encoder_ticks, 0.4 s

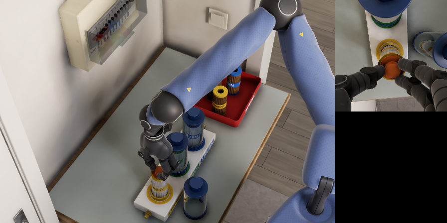R joints 130 4 -101 113 -65 36 3, 514 186 1052, -4 -1 -100, -94 -34 4, 18, tips 0 -21 176, 15 20 178, -15 17 177. Torso joints 560. Camera -287 648 2472, 54 -34 -77, -55 -84 -1
3531,2092,900,3339,1306,2455,2084,18,0,-21,176,15,20,178,-15,17,177,560

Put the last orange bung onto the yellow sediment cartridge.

3540,2095,905,3335,1302,2467,2068,43,0,-35,176,15,36,178,-15,37,177,560
